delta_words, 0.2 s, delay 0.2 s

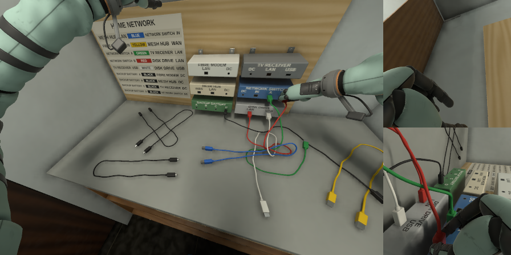R 299 268 378, 16 71 68, -97 0 23, 3, tips 13 29 104, 13 52 105, 6 38 52. L -68 -15 445, 40 25 88, -80 56 20, 16, tips 13 -19 105, 13 -59 106, 5 -37 62. Base. Head 17 27. Camera 416, -6 70 71, 100 9 0

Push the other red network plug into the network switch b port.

R near 2 tipaway 0 open 6t500494500i500505500m500500500 L near 1 open 1t500500500i500499500m500500500 B500500500
